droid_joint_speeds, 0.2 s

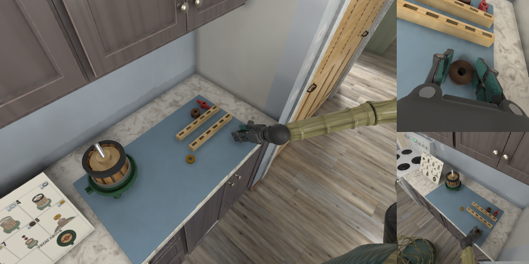R joints 61 86 91 126 18 44 77, 655 -465 47, 76 -4 -65, -3 -100 2, 49. Torso joints 763. Base. Camera 336 187 923, 42 -46 -78, -74 -68 0

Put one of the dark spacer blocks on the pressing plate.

[0.00, -0.01, 0.00, -0.01, 0.00, -0.01, 0.00, 0.65, 0.000, 0.000, 0.000, 0.00]
